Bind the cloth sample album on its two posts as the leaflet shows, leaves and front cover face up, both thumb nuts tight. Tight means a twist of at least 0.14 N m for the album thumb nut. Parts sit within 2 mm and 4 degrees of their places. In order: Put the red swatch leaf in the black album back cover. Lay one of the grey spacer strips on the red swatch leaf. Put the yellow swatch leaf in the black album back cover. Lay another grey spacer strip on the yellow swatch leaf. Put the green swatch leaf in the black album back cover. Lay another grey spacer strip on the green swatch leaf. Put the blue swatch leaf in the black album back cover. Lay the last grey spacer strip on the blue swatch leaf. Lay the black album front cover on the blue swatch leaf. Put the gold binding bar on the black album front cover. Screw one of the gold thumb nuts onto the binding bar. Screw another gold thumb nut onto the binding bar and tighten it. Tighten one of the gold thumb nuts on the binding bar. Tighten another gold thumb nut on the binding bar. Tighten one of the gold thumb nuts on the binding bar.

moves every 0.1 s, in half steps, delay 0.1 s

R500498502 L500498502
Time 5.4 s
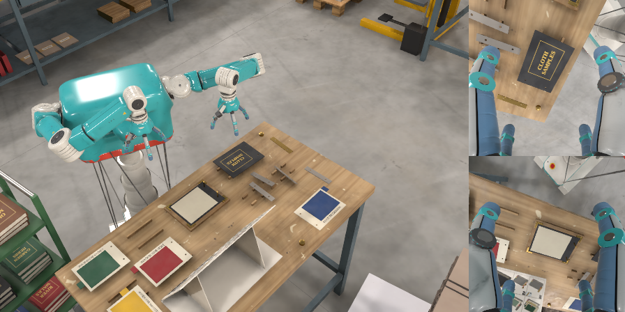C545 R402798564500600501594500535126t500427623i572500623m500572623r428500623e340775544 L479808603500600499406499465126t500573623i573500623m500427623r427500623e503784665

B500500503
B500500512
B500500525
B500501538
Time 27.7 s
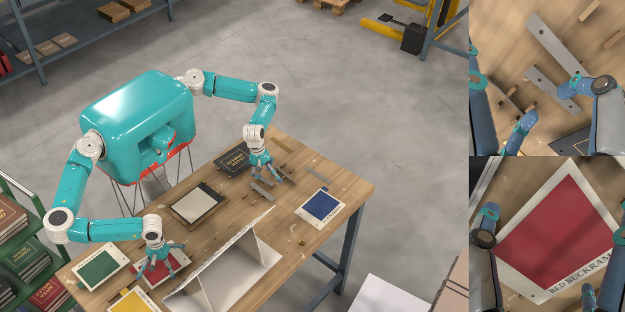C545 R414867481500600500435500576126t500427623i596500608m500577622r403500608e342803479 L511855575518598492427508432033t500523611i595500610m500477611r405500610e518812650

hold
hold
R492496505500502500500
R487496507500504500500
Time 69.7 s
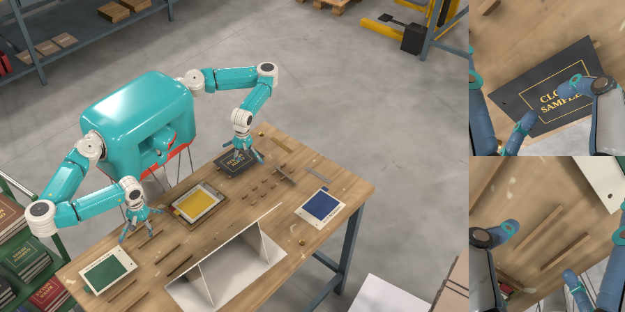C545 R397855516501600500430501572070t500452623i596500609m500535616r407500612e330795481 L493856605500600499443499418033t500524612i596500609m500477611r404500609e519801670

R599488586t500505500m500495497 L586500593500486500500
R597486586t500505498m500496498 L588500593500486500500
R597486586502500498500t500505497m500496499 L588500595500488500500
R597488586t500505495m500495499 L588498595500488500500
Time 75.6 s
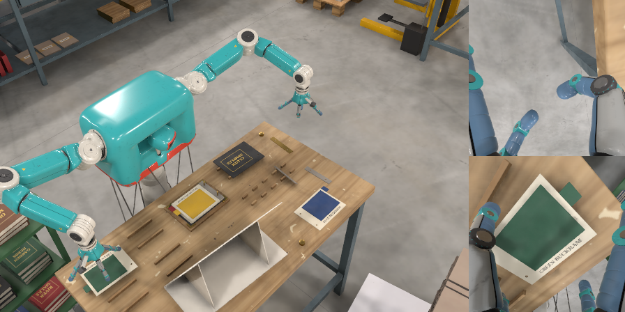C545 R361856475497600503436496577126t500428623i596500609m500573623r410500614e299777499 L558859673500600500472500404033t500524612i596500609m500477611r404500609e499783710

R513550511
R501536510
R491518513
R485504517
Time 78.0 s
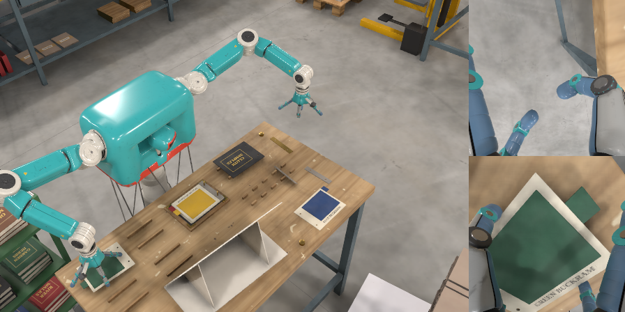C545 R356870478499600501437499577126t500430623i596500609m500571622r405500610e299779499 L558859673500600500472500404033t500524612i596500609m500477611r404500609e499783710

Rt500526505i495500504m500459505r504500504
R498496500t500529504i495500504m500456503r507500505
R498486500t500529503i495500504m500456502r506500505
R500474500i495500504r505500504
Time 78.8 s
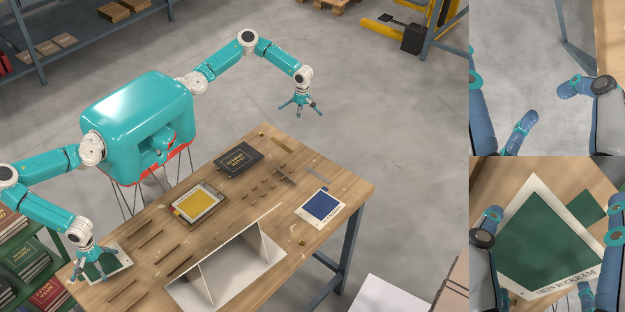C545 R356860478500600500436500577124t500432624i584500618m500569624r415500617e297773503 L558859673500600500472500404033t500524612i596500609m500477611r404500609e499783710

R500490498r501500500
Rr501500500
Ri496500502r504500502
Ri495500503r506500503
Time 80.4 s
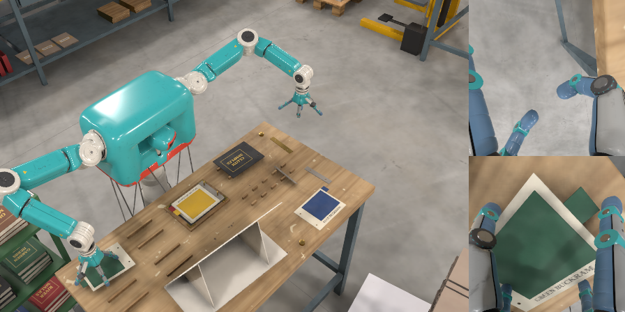C545 R356868478501600501437499578126t500428623i580500620m500571624r422500621e298778500 L558859673500600500472500404033t500524612i596500609m500477611r404500609e499783710

R498510502i498500500
R498510502i502500498
Rr504500502
Rt500501501i504500497r505500503
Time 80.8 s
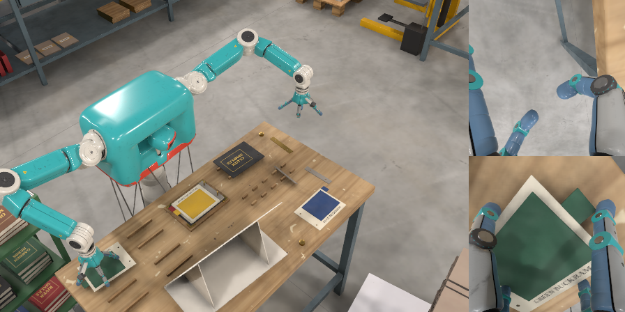C545 R356869478502600502437499578126t500428623i576500623m500571624r420500619e298778500 L558859674500600500472499404033t500524612i596500609m500477611r404500609e499783710

Ri505500496r506500503
R500506502t500502501i505500496r507500503
R498496504i505500496m500499500
R498484504i503500497r507500504
R498476502i503500498r507500503
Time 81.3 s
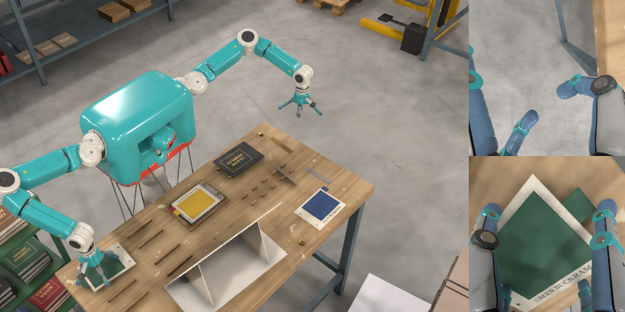C545 R356868478501600502437499578126t500429624i577500622m500570624r423500621e298777500 L558859673499600500472500404033t500524612i596500609m500477611r404500609e499784710

R498474500
R500482500t500498499i512500493m500501499r491500495
Ri515500490m500502499r488500494
Ri514500490m500503499r484500491
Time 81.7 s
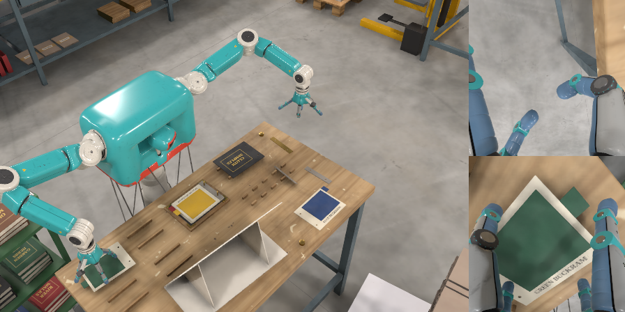C545 R356865478499600501437499578126t500429624i580500621m500570624r423500621e298776501 L558859673500600500472500404033t500524612i596500609m500477611r404500609e499783710

Rr487500491
Rr488500492
Ri509500493r492500494
Ri510500492
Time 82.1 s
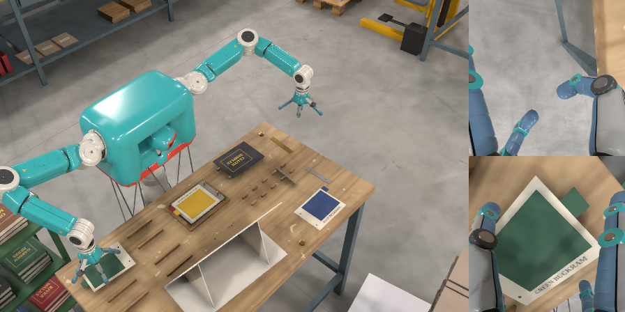C545 R356865478499600501437499578126t500428623i588500616m500573623r407500611e298776501 L558859673500600500472500404033t500524612i596500609m500477611r404500609e499783710

hold
R498498502i503500497r499500499
R500504502504500496500i501500499
R500510502507500491500
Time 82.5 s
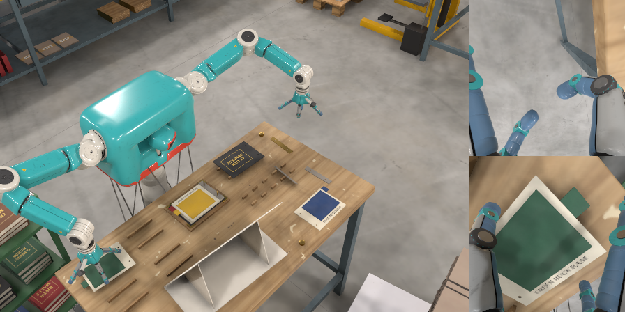C545 R356865478500600501437499578126t500428624i595500609m500573623r404500609e298776501 L558859673500600500472500404033t500524612i596500609m500477611r404500609e499783710

R500516502505500492500
R500520502504500496500
R502516502502500498500
R502510500
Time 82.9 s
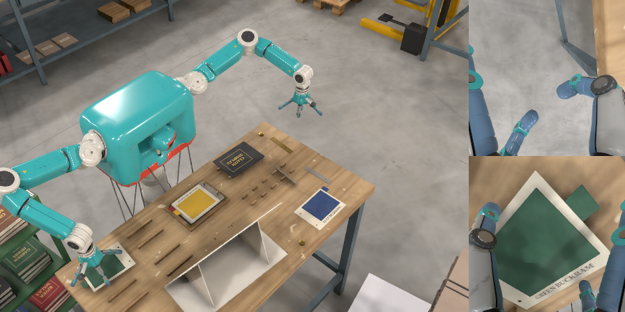C545 R357869478504600505437499578126t500428623i596500609m500573623r404500608e298777500 L558859673500600500472500404033t500524612i596500609m500477611r404500609e499783710

hold
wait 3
Rt500504500m500496500
Rm500495500
Rm500497500
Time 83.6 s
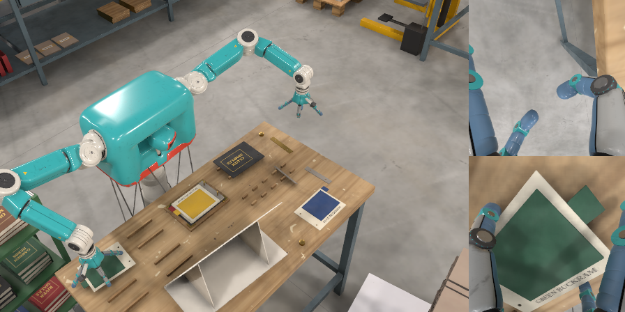C545 R357870478505600505437499578126t500429623i596500609m500571623r404500608e298778500 L558859673500600500472500404033t500524612i596500609m500477611r404500609e499783710

Rt500509503i498500501m500486505r502500502
Rt500520505i496500504m500469506r505500504
R498494502t500529504i495500504m500455503r505500504
R498490502t500528504i495500504m500456503r505500504
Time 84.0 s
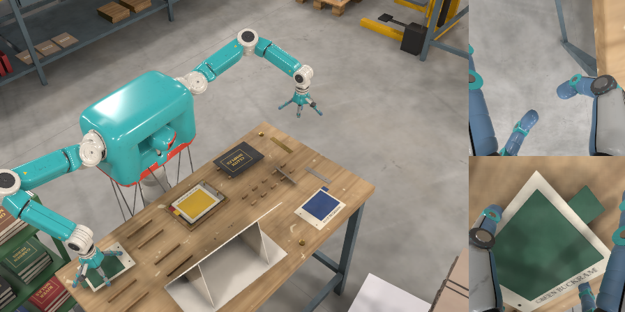C545 R357870478505600505437499578125t500431624i594500611m500569624r407500611e298778500 L558859673500600500472500404033t500524612i596500609m500477611r404500609e499783710

R500474500t500529503i495500504m500456502r505500504
R500456500i495500504r505500504
R500446502i494500504r506500504
R498448502i494500504r506500504
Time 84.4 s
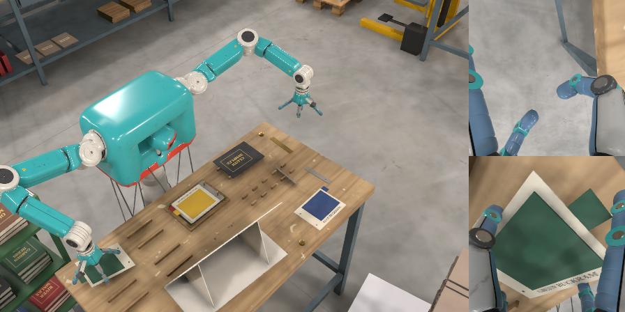C545 R357864478505600505437499578124t500432624i588500615m500569624r412500615e297775502 L558859673500600500472500404033t500524612i596500609m500477611r404500609e499783710

R498468502i494500504r506500504
R500486500i494500503r506500503e494504504
hold
hold
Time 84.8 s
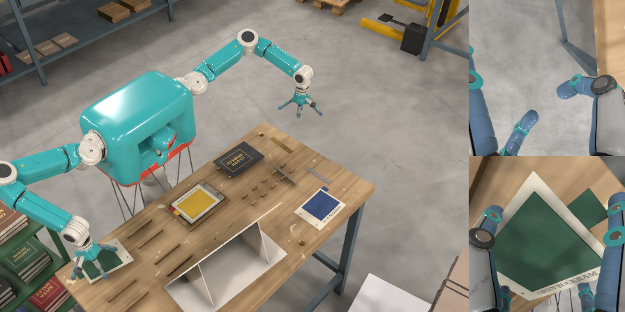C545 R357859478505600505437499578124t500431624i585500617m500569624r420500620e296773504 L558859673499600500472500404033t500524612i596500609m500477611r404500609e499784710

Ri494500503r504500502 L500496500
hold
hold
R498498500
R498498500
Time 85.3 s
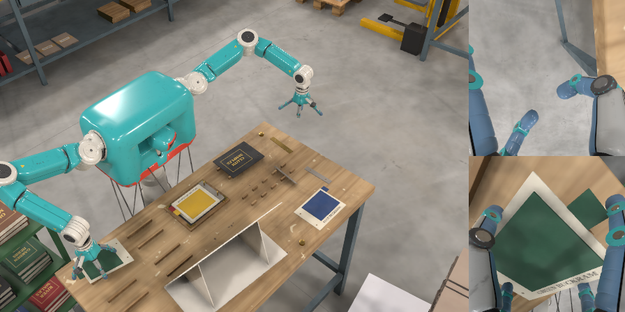C545 R357859478505600505437499578124t500432624i583500618m500569624r424500622e296773504 L559859673500600500472500404033t500524612i596500609m500477611r404500609e499784710

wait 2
R500494500
R500492500
R506490505
R513488513500498498500
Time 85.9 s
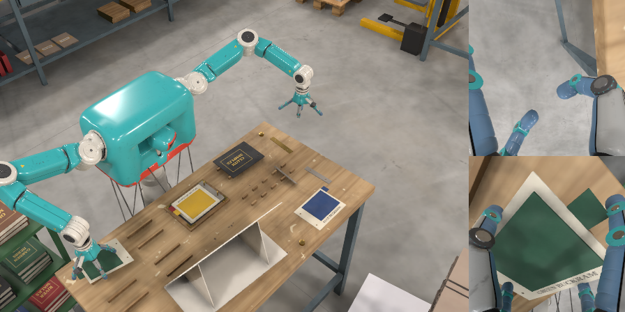C545 R357859478505600505437499578124t500431624i583500618m500569624r424500622e296773504 L559859673500600500472500404033t500524612i596500609m500477611r404500609e499784710

R526488524502498498500
R537488535
R550490546502498498500
R559492553502498496500
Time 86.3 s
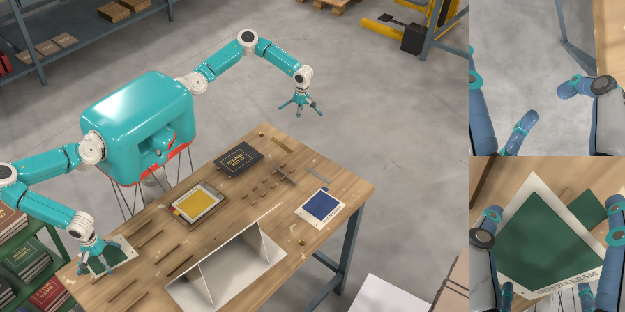C545 R362857483506600506437499577124t500431624i583500618m500569624r424500622e297774503 L559859673500600500472500404033t500524612i596500609m500477611r404500609e499784710

R561492557504498496500
R563492557504498496500
R563494557
R565494557504498496500
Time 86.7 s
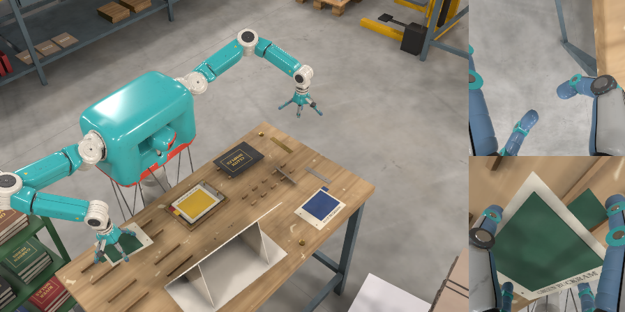C545 R377856496508599508435499576124t500431624i583500618m500569624r424500622e305782493 L559859673500600500472500404033t500524612i596500609m500477611r404500609e499784710

R565492557
R563492559504498496500
R563492559
R563492557502498496500e580530467
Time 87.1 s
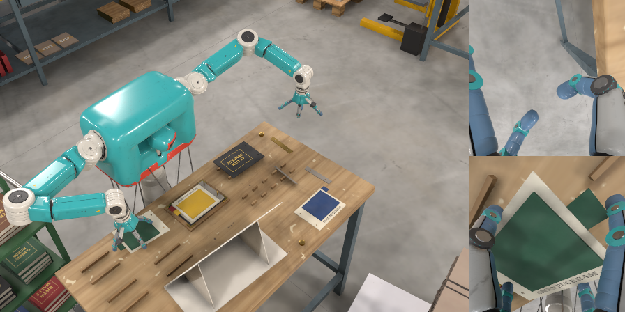C545 R389855507510599510434499575124t500431624i583500618m500569624r424500622e314789487 L559859673500600500472500404033t500524612i596500609m500477611r404500609e499784710

R565494557504498496500
R563494559504498496500
R563492559504498496500
R563492557504498496500
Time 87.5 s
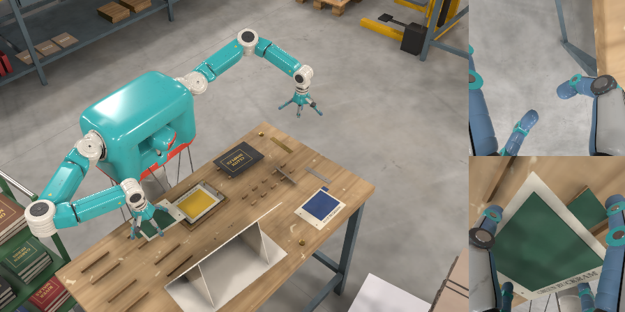C545 R403854519512598512433499574124t500431624i583500618m500569624r424500622e332796480 L559859673500600500472500404033t500524612i596500609m500477611r404500609e499784710

R563492557504498496500
R563492559502498496500
R563492559502498496500
R563492559504498496500
